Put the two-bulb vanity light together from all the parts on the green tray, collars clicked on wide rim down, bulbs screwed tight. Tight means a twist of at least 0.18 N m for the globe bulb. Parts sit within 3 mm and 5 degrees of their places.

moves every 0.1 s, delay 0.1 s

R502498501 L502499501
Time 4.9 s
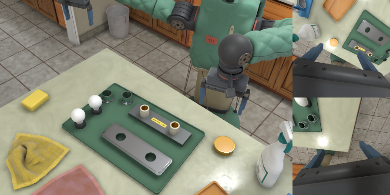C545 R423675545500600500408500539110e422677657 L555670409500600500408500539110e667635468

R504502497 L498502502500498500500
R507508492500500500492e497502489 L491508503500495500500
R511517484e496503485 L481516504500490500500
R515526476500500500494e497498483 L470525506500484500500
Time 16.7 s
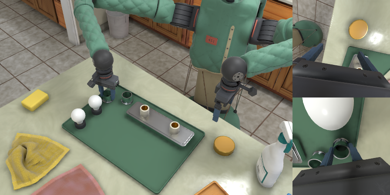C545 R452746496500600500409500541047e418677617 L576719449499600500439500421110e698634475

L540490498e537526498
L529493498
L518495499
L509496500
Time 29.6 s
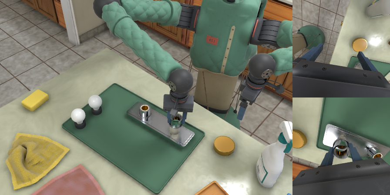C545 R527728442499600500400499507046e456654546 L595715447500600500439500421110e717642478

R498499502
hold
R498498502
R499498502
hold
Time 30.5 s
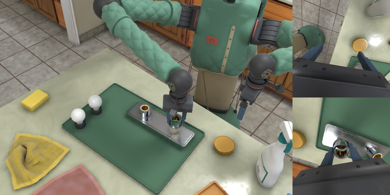C545 R527729443500600500400500507046e456655546 L595715447500600500439500421110e717642478

R499509501
R500512501
R500516502
R500516502e502510492
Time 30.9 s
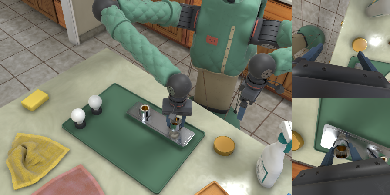C545 R527734443500600500400500507046e455657545 L595715447500600500439500421110e717642478

R499515502e502509492
R500514501
R500513501
R500515501
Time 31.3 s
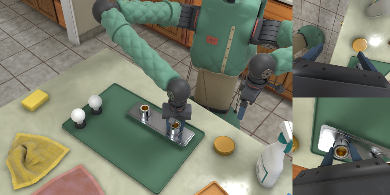C545 R527739443500600500400500507046e455659544 L595714447500600500439500421110e717642478

R499519501
R499520501
hold
hold
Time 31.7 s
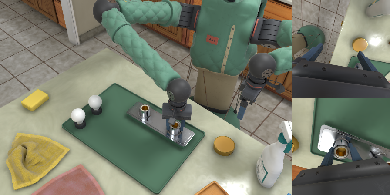C545 R526739443500600500400500507046e455660544 L596714447500600500439500421110e717642478

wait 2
R500510501
R500502501
R500499501
R500497501
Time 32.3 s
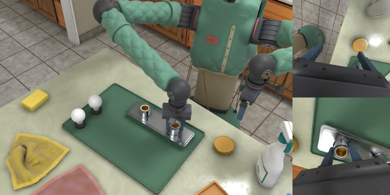C545 R526739443500600500400500507046e454660544 L595715447500600500439500421110e717643477

R500497502
Re503501496
hold
hold
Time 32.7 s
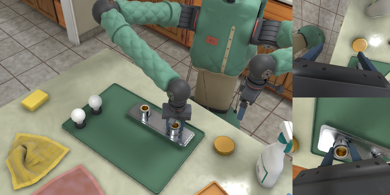C545 R526739443500600500400500507046e454660544 L595715447500600500439500421110e717643478

hold
R500497501500500500518
hold
hold
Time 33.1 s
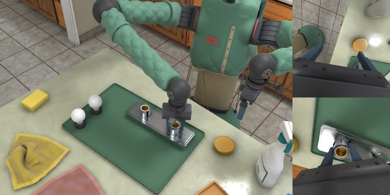C545 R527739443500600500400500507052e455659544 L595714447500600500439500421110e717643478

R499499502
R499498502
R499491501
R499481501
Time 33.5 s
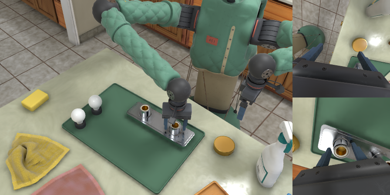C545 R527738443500600500400500507064e455659545 L595715447500600500439500421110e717643478

R496474503
R490471506500500500503e499493506
R475475511500501500500e490495515
R461481516500502500505e482501522
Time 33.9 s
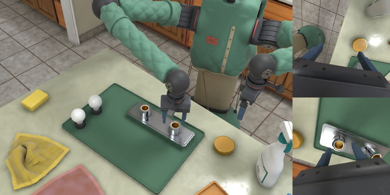C545 R524728444500600500400500507065e454656548 L595715447500600500439500421110e717643478

R452488519500503500500e477506527
R448492520500503500500e476508528
R447493520500503500500e476509529
R449493520500502500504e479509528
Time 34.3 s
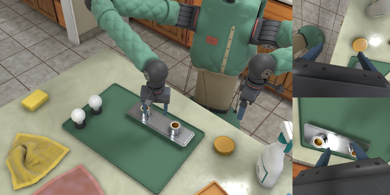C545 R503724452500600500401500511069e444656561 L595714447500600500439500421110e717643478

R449494521500503500500e480510528
R448494521500503500500e481511528
R448493521500503500500e483510527
R449493520500502501504e485511525
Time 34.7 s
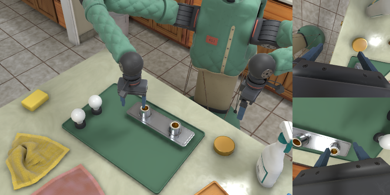C545 R481721460501600500401501515073e435659576 L595714447500600500439500421110e717643478

R448493520500503501500e486511524
R448494520500503500503e487511523
R449493520500503500500e488511522
R451494520500503501500e490511519
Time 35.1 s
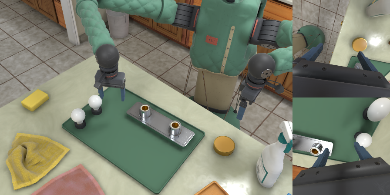C545 R459719468501600500402501519080e428662590 L595714447500600500439500421110e717643478

R458497517e493509514
R466500513500502500500
R479504509
R491508505
